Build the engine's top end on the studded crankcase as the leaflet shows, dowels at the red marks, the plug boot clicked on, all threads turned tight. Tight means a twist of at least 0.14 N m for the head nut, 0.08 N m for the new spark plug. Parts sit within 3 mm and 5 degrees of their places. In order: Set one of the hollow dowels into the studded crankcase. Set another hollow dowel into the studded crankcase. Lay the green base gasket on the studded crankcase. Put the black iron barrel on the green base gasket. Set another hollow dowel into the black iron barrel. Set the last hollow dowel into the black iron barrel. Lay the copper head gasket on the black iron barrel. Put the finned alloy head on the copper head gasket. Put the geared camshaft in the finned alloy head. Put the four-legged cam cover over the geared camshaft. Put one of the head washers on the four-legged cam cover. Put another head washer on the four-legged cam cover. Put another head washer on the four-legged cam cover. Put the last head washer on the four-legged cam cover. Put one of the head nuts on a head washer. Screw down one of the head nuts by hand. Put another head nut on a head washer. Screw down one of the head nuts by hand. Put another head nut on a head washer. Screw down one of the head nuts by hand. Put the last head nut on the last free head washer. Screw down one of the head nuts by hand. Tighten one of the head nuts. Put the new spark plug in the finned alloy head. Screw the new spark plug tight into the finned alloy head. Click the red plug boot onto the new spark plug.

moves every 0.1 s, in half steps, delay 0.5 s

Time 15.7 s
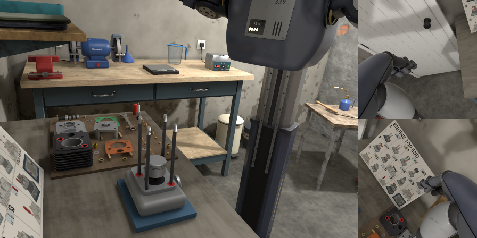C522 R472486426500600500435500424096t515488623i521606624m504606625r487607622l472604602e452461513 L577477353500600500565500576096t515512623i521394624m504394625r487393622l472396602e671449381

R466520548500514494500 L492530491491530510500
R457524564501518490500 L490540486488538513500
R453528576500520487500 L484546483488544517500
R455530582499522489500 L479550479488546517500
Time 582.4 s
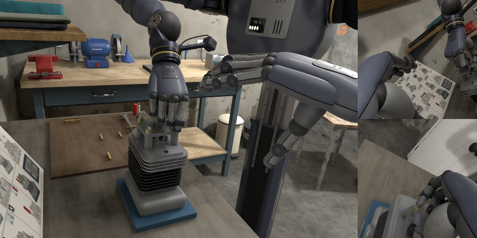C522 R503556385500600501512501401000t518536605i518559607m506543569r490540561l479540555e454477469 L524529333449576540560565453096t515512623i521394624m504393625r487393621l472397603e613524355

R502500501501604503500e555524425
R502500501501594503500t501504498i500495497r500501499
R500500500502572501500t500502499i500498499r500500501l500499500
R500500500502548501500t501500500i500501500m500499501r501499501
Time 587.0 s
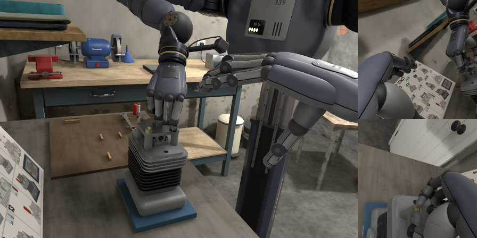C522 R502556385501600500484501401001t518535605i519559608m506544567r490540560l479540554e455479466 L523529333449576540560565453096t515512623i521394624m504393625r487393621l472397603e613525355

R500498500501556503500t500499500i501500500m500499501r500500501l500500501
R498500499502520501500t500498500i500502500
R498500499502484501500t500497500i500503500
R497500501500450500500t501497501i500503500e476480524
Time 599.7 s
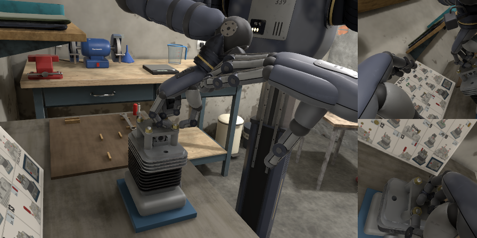C522 R503556385500600500401500488008t518531606i519563607m507543565r491541558l478540552e472490443 L524529333449576540560565453096t515512623i521394624m504393625r487393621l472397603e613525355

R500500500499392497500i499499499m500500506r499501504l500499503
R500500500499386497500t499500501m500500505r499500504e452478581
R498500499498388499500m500500504r499500504l500500502
R499498497498408499500r500500502l501499502e479470546
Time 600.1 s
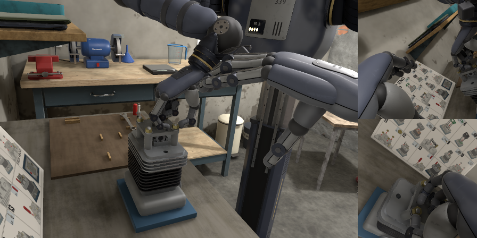C522 R503557385500600500408500462008t518531606i519565608m507543565r491541558l478540552e468487446 L524529333449576540560565453096t515512623i521394624m504393625r487393621l472397603e613525355

R501498498499428497500r500500502l501500502
R503498499501436498500r500500502l500500502e508446500
R501498498501442498500
R499496496498450499500r500499501
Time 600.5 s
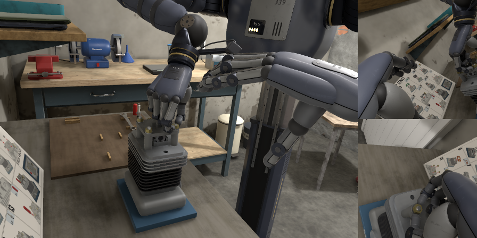C522 R503557386500600501463501407008t518531606i518564608m507543571r490541562l478539556e457481462 L524529334449576540560565453096t515512623i521394624m504393625r487393621l472397603e613525355

R499498496498454499500e495518503
R501500498498454499500e480566517
R499502502501454498500t500504500i500496500e479588519
R499500502500456500500t500505500i500495500
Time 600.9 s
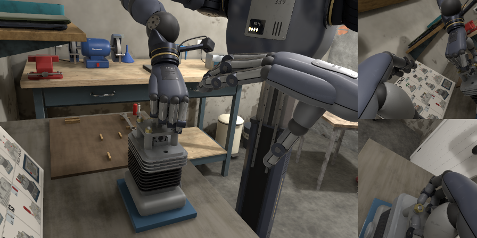C522 R503557385500600501528501404008t517531607i518564608m507543574r490541565l479539558e455473467 L524529334449576540560565453096t515512623i521394624m504393625r487393621l472397603e613525355

R500500500498464499500
R499502497500492500500t498499499i500499499
R496504499502524501500t499500498i501498498m500501499r500500499
R496506499500542500500t499503497i501495497m500500497r500500497l501501498e505442497
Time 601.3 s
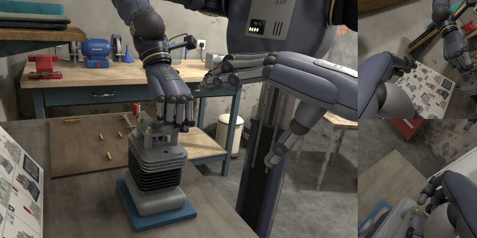C522 R503557384500600500555500417008t517531607i518564608m507543574r490540566l478539559e455475468 L524529333449576540560565453096t515512623i521394624m504393625r487393621l472397603e613525355

R497504503500548500500t500506497i501493497m500500497
R498502506500548500500i501493497m500500497r500500497l501501497e508456496
R498502506500548500500t500506498i501492496m500500497r500500497e501488503
R498502506500554500500i502491496m500500497l500500498
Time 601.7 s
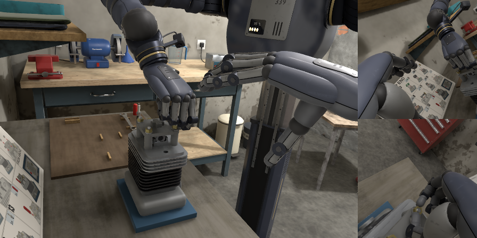C522 R503556385500600500569500428003t519534606i518560608m507543574r490540566l478539559e454484469 L524529334449576540560565453096t515512623i521394624m504393625r487393621l472397603e613525355

R498502506500558500500m500500497r500500497l500500498
R499502504500560500500m500500497l500500498
R501502504499568502500m500500497r500501497l500501498
R501504504501590503500e518532457
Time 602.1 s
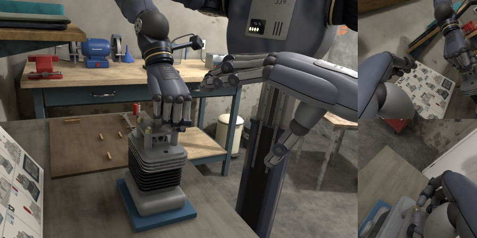C522 R503557385500600500540500409001t518535605i518560607m507543570r490540562l479540556e455473468 L524529333449576540560565453096t515512623i521394624m504393625r487393621l472397603e613525355

R501504504500608500500m500501498r500501498l500501498
R503504503500614500500e545528422
R501502503501612503500
R501502503501604503500m500501499r499501499l500501499
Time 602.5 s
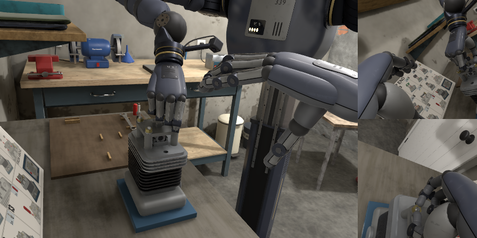C522 R503556385501600500504500400001t518536605i519560608m507543567r490540560l479540554e454477468 L524529333449576540560565453096t515512623i521394624m504393625r487393621l472397603e613525355

R501502503501590503500t500504499i500495498r500501499e550530442
R499502502502566501500t500501500i500499500m500499500r500500501l500500501
R499502502500536500500t500499500i500502500m500499501r500499501l500499501
R497502501500500500500t500498500i500503500
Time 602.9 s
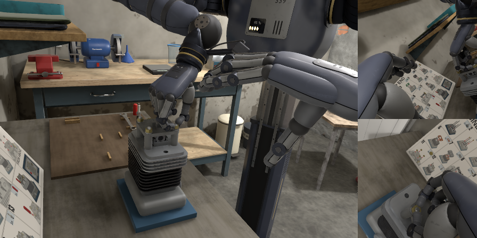C522 R503557386501600500435501424001t518535605i519559607m507544564r490541557l478541552e460484456 L524529334449576540560565453096t515512623i521394624m504393625r487393621l472397603e613525355

R497502501500464500500t500497500i500504500
R497500501499434502500e468476534
R498500499500412500500i500501500
R498500499500398500500m500500504r500500502l501499502e447470569
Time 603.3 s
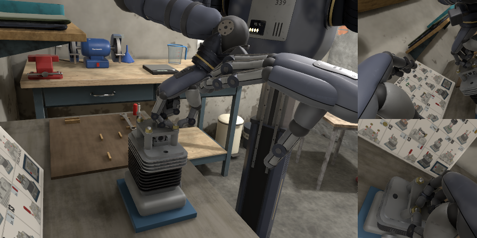C522 R503557386501600500402501479002t518535605i519559608m507545563r490542556l478542551e470490444 L524529333449576540560565453096t515512623i521394624m504393625r487393621l472397603e613526355

R499500502498392499500t500500501i499500500m500500506l501499504
R500498500499390497500m500500506r500501504e455472578
R499498497499396497500t500499501m500500505r500500504l500499504
R499498497498412499500r500500503e483468541
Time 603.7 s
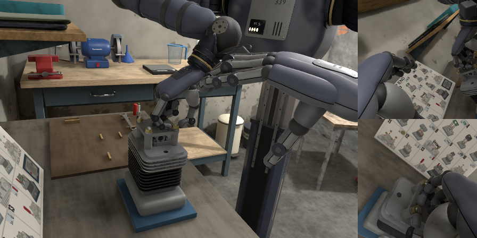C522 R503557386500600500413500451007t518532605i519563608m507544564r490541557l478541552e467488448 L524529333449576540560565453096t515512623i521394624m504393625r487393621l472397603e613525355

R501498498498424499500r500500502e500450515
R501498498501432498500r500500502
R501498498501442498500
R501498496498450499500
